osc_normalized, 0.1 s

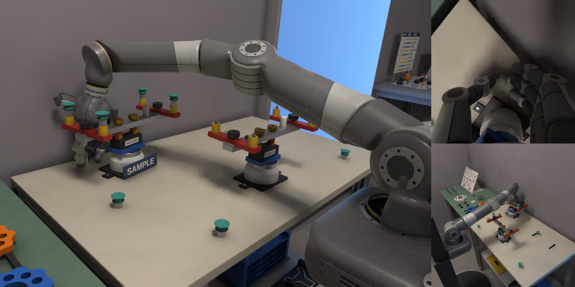R 818 214 33, 11 19 -98, 70 -71 -5, 27, tips 0 -26 176, 30 24 178, 0 24 178, -30 24 178. Base. Camera -74 634 428, 64 -68 -34, -71 -70 6

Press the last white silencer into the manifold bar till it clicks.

[0.000, 0.000, 0.000, 0.000, 0.000, 0.000, 0.63, 0.000, 0.000, 0.000, 0.000, 0.000, 0.000, 0.000, 0.000, 0.000, 0.000, 0.000, 0.000, 0.000, 0.000, 0.000]
